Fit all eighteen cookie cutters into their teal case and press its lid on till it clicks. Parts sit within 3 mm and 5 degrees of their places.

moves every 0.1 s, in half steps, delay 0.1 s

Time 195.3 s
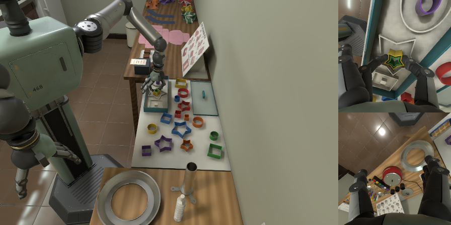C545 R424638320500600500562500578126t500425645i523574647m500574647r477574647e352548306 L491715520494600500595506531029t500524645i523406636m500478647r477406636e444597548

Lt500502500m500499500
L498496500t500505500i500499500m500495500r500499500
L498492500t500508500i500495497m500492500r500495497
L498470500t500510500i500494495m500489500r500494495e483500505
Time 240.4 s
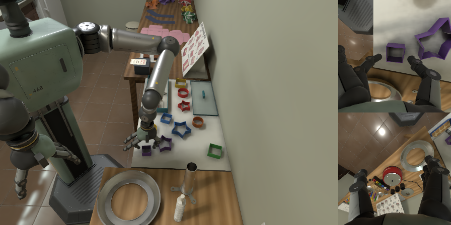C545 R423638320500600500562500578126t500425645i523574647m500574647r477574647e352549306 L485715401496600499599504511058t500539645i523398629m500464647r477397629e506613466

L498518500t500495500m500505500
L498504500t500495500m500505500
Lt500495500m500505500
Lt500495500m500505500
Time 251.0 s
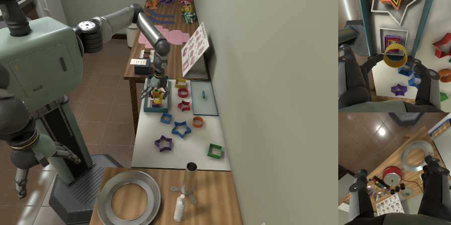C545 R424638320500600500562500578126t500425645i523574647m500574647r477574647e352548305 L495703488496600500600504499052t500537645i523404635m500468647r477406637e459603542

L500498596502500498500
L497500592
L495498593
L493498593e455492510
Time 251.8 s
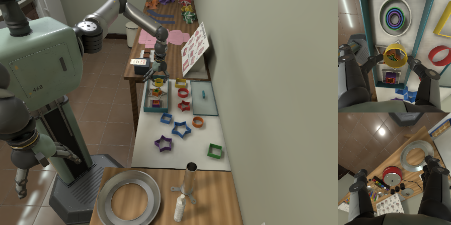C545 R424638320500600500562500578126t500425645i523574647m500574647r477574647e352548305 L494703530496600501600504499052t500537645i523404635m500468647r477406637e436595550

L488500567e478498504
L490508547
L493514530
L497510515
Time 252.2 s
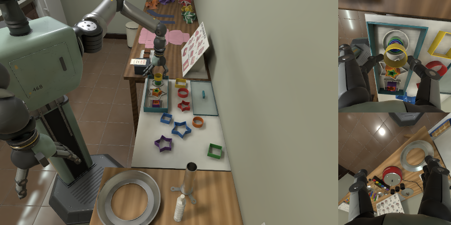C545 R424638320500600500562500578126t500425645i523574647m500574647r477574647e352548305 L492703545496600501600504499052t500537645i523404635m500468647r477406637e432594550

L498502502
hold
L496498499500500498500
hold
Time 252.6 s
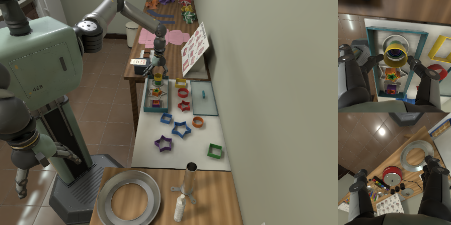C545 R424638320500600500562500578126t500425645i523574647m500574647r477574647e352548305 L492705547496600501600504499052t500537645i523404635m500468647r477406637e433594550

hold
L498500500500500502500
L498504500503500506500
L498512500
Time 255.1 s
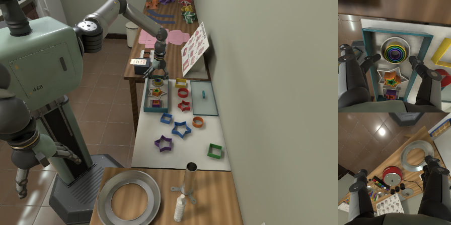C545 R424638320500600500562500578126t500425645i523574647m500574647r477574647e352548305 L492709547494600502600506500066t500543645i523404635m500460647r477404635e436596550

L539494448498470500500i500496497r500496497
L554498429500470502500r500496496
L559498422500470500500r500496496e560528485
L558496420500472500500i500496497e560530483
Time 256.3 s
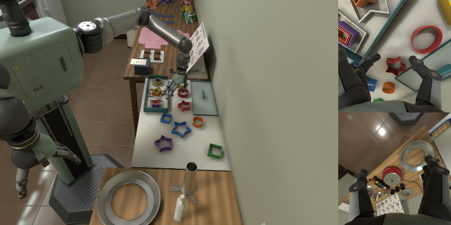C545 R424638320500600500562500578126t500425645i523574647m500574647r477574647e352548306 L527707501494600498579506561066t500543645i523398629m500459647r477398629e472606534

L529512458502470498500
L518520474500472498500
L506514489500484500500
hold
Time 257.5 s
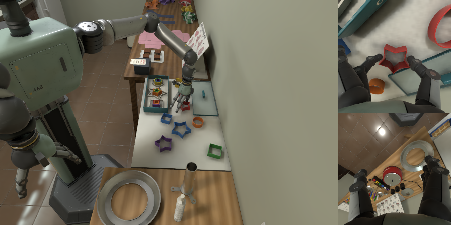C545 R424638320500600500562500578126t500425645i523574647m500574647r477574647e352548305 L535718491497600497562504578056t500538645i523398629m500465647r477398629e482609525

Lt500495500m500505500
Lt500495500m500505500
Lt500495500m500506500
Lt500499499m500503499
Lt500498499i500503503m500505498r500503503
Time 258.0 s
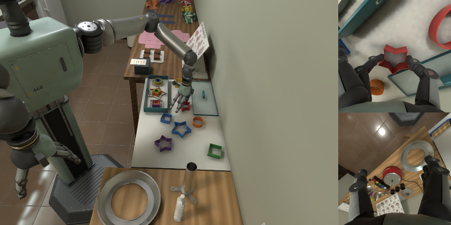C545 R424638320500600500562500578126t500425645i523574647m500574647r477574647e352548305 L535718491497600497562504578047t500533645i523398629m500469647r477398629e482609525

L498492500i500504503r500504504
L498468500t500496499i500505504m500505499r500505504
L496442501i500506505r500505504
L489426504500506500500
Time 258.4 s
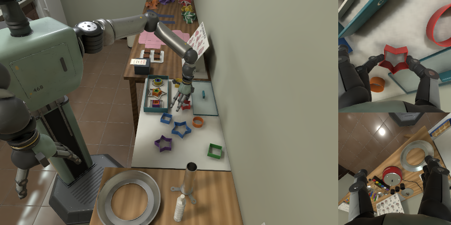C545 R424638320500600500562500578126t500425645i523574647m500574647r477574647e352548305 L535714491497600497562504578046t500534645i523402633m500470646r477402633e481609526

L480426512500512500500t500496500i500504503r500504503
L457454529500516500500
Re504500499 L433484543500522500500e443494545
L420498550500524500500
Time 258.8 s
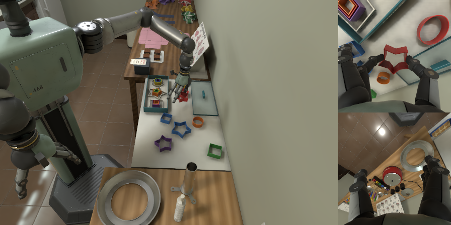C545 R424638320500600500562500578126t500425645i523574647m500574647r477574647e352548305 L528702496497600498570504571046t500533645i523407636m500470646r477406636e474606532

L418500550498524500500
Re502500500 L416500552500524500500e432478537
L420498550500522500500
L420498550500522502500
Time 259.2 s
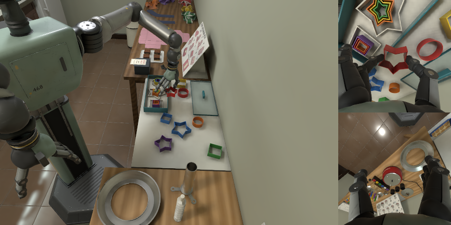C545 R424638321500600500562500578126t500425645i523574647m500574647r477574647e352548305 L511702507496600498582504557046t500533645i523407636m500470646r477406636e458603543

L424498549500524500500
L429500546500524500500
L440500538500522500500e442488515
L456510527500522500500
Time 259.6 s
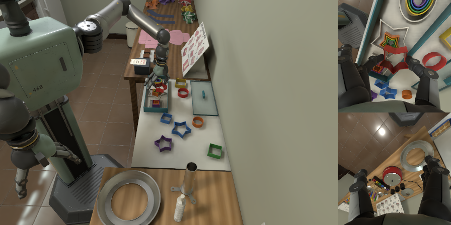C545 R423638320500600500562500578126t500425645i523574647m500574647r477574647e352548305 L495702517496600499591504542046t500533645i523407636m500470646r477406636e442597548

L472518515500522500500
L487514507500514500500
L494504501
hold
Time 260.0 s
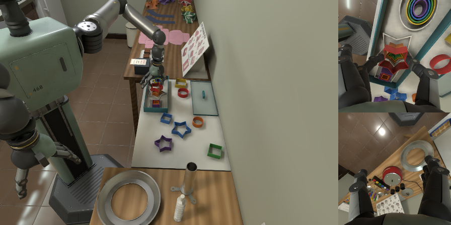C545 R424638320500600500562500578126t500425645i523574647m500574647r477574647e352548306 L490705521495600500595504530046t500533645i523407636m500470646r477406636e437596549

hold
L498500500
L498506500
L498514500
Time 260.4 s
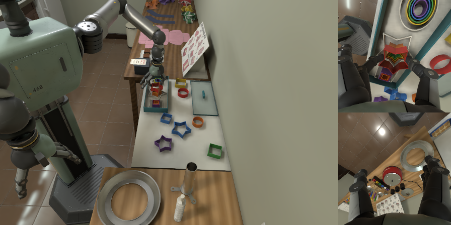C545 R423638320500600500562500578126t500425645i523574647m500574647r477574647e352549306 L490706521496600500595504530046t500533645i523407636m500470646r477406636e437596549

L498520500
L500526500
L498530500
L498526498500500498500
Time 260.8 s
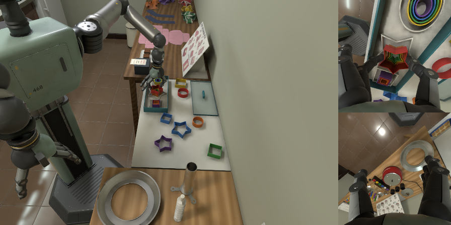C545 R424638320500600500562500578126t500425645i523574647m500574647r477574647e352548306 L491711521495600499595505530046t500533645i523407636m500470646r477406636e439597549

L498520498
L498510500
hold
hold
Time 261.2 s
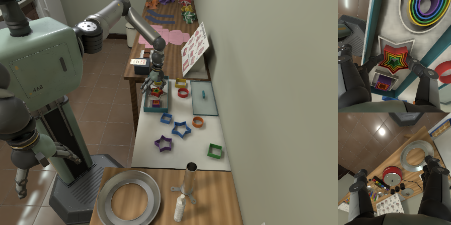C545 R424638320500600500562500578126t500425645i523574647m500574647r477574647e352549306 L491715521496600499595504530046t500533645i523407636m500470646r477406636e442598549

hold
L496500499t500498500m500503500
L496500499498500500500t500501500m500501500
Lm500499500
Lt500501500
Lt500501500m500499500
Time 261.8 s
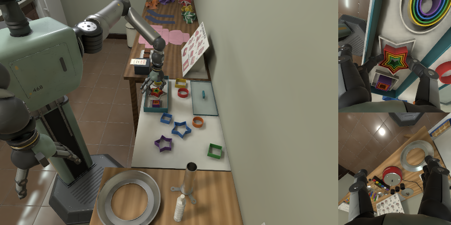C545 R424638320500600500562500578126t500425645i523574647m500574647r477574647e352549306 L490715521496600499595505530048t500534645i523407636m500469647r477406636e441598549

Lt500502500m500498500
Lt500506500m500495500r500499500
L498492500t500508500i500495497m500491500r500495497
L498470500t500511500i500493495m500489500r500494495e483496505
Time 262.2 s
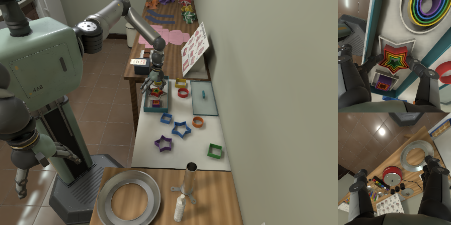C545 R424638320500600500562500578126t500425645i523574647m500574647r477574647e352549306 L490715521496600499595505530051t500536645i523407636m500467647r477406636e441598549

L497450496500496500500t500508500i500493495m500491500r500494495e478498504
L503458483500484500500i500496496
L507478464502472500500r500497497
L518492434502468500500i500498498r500497497
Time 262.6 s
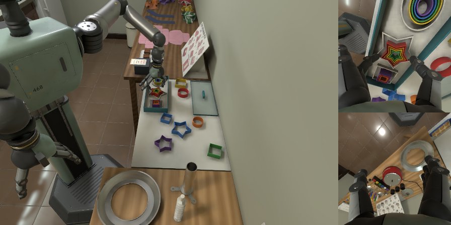C545 R423638320500600500562500578126t500425645i523574647m500574647r477574647e352549306 L491708519496600498593504535071t500545645i523400631m500456647r477401632e438598549

L528496409500468502500
L530498401500466502500r500497498
L528498399500466500500
L526496399500466500500
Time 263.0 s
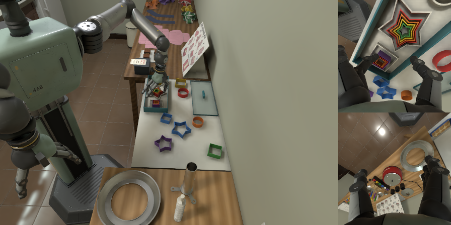C545 R424638320499600500562500578126t500425645i523574647m500574647r477574647e352549306 L497707501496600498582504558073t500546645i523398629m500456647r477398630e451601546

L526496399500464502500
L528498399500464502500r500499499
L528498401500466500500
L526498410500466500500
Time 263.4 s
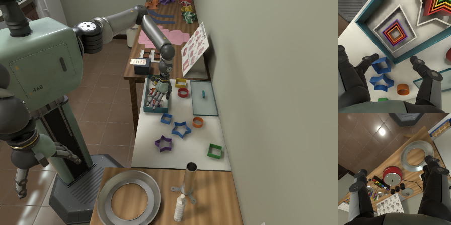C545 R424638320500600500562500578126t500425645i523574647m500574647r477574647e352549306 L503707479497600498564504577073t500546645i523398629m500456647r477399631e469605536

L521500427500466500500
L514510446500464500500
L506520468500468500500
L501516486500480500500
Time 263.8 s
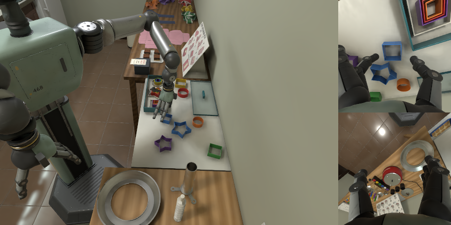C545 R424638320500600500562500578126t500425645i523574647m500574647r477574647e352548306 L509708462498600497541504591073t500546645i523398629m500456647r477399631e482608525

hold
hold
hold
L498512500500500498500t500499500m500502500
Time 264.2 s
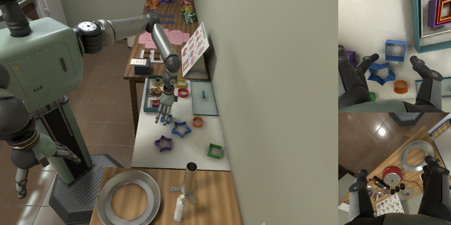C545 R424638320500600500562500578126t500425645i523574647m500574647r477574647e352548306 L509710460498600497533504594073t500546645i523398629m500456647r477399631e483609524

L498526500t500496500m500505500e507500495
L498532500500500498500e510500490
L498530498t500496500m500505500
L496520501t500496500m500505500
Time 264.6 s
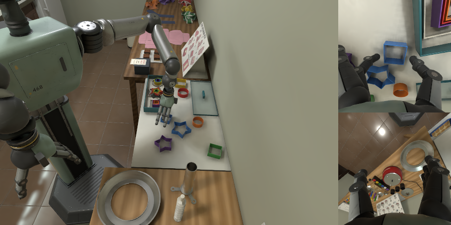C545 R424638320500600500562500578126t500425645i523574647m500574647r477574647e352548305 L509715460499600496533504594067t500544645i523398629m500459647r477399631e484609523

Lt500495500m500505500
L498498500m500505500
Lt500495500m500505500
Lt500495500m500505500
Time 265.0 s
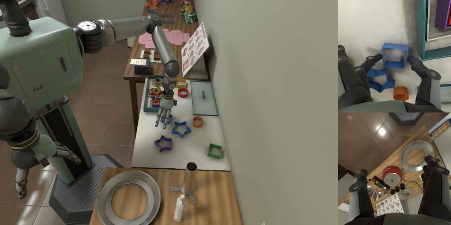C545 R424638320500600500562500578126t500425645i523574647m500574647r477574647e352548305 L509718461499600496533504594058t500540645i523398629m500464647r477399631e485610522

Lt500495500m500505500
Lt500499499m500503499
L498492498t500498499i500503503m500505499r500501500
L498468500i500506505r500502502
L498442500500502500500t500496499r500502502
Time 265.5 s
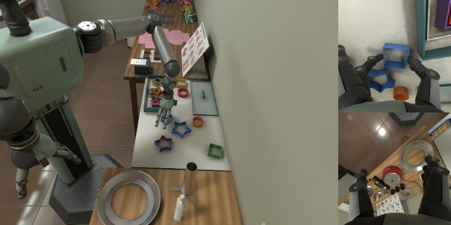C545 R424638320500600500562500578126t500425645i523574647m500574647r477574647e352548305 L509718460499600496533504594053t500537645i523398630m500467647r477399631e485610522

L494428503500510500500t500496500i500503503r500501501
L491428508500520500500i500504503
L485454519502528500500
L479482530502534500500t500497500i500502501
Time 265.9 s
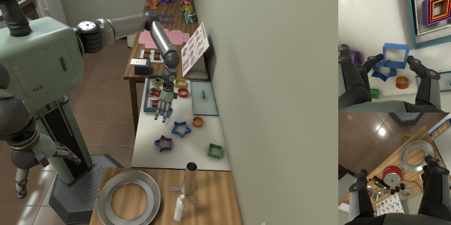C545 R424638320500600500562500578126t500425645i523574647m500574647r477574647e352548305 L509704461499600496540504592052t500537645i523403634m500467647r477402633e481607526

L478498537500538500500i500502501
L476500537500538500500
L476500535500538500500
L478498535500538500500
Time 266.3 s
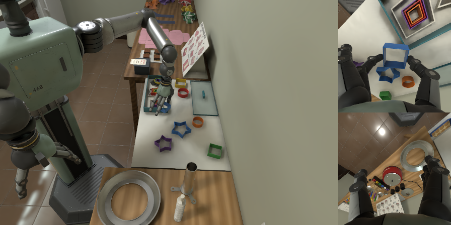C545 R424638320500600500562500578126t500425645i523574647m500574647r477574647e352548305 L504702469498600497563504577052t500537645i523407636m500467647r477402634e475606532

L478498535500538500500
L476498535500538500500
L476498535500538500500
L476498535500536500500e471500520
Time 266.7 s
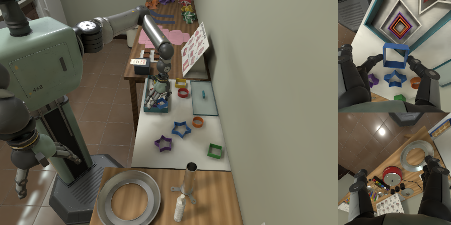C545 R424638320500600500562500578126t500425645i523574647m500574647r477574647e352548305 L500702476497600498583504556052t500537645i523407636m500467647r477402634e468605537

L478498535500536498500e467502520
L478498535502538498500
L479498530502538500500
L480502526500538500500e481486508
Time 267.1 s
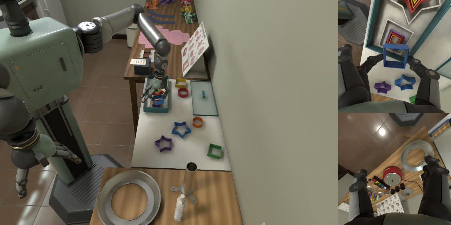C545 R424638320500600500562500578126t500425645i523574647m500574647r477574647e352548305 L495702484497600499595503530052t500537645i523407636m500467647r477402634e461604541

L485510519500538500500e493484503
L492518510500534500500e502496500
L495514505500522500500e506498497
Le502500500
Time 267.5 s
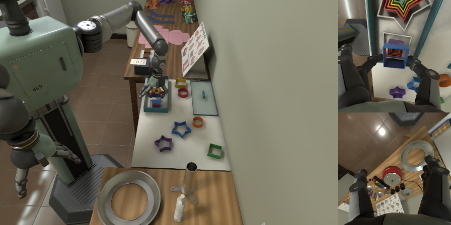C545 R424638320500600500562500578126t500425645i523574647m500574647r477574647e352548305 L493704489496600501600504502052t500537645i523407636m500467647r477402634e458602542

hold
hold
L498502498
L498506498502500502500
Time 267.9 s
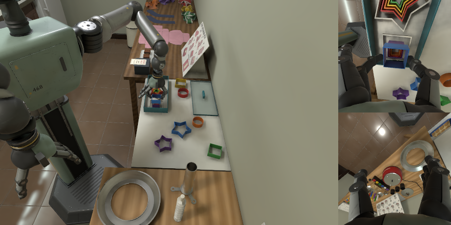C545 R424638320500600500562500578126t500425645i523574647m500574647r477574647e352548305 L492705489496600501600504499052t500537645i523407636m500467647r477402634e458602542

L498512498
L498520500
L496526501
L496528501
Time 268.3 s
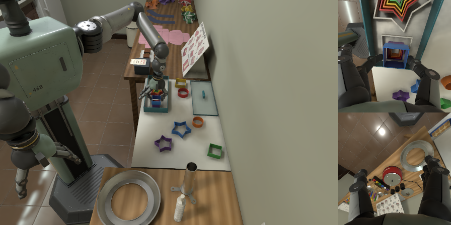C545 R424638320500600500562500578126t500425645i523574647m500574647r477574647e352548305 L493708489495600502600505499052t500537645i523407636m500467647r477402634e461602541

L498526498
L498520498
L496510501
L496502501
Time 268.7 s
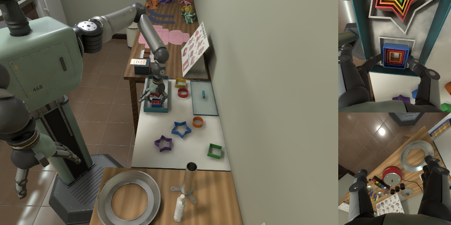C545 R424638320500600500562500578126t500425645i523574647m500574647r477574647e352548305 L492714489495600502600505499052t500537645i523407636m500467647r477402634e463603540

hold
hold
L498500498t500498500m500502500
L500502498t500501500m500501500
Lm500499500
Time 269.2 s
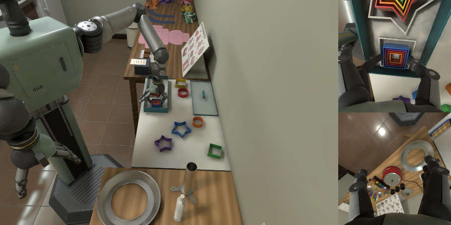C545 R424638320500600500562500578126t500425645i523574647m500574647r477574647e352548305 L492715489495600502600505499053t500537645i523407636m500467647r477402634e463603540

Lt500501500
Lt500501500m500499500
Lt500502500m500498500
L498496500t500506500i500499500m500495500
L498492500t500511500i500495497m500491500r500498498
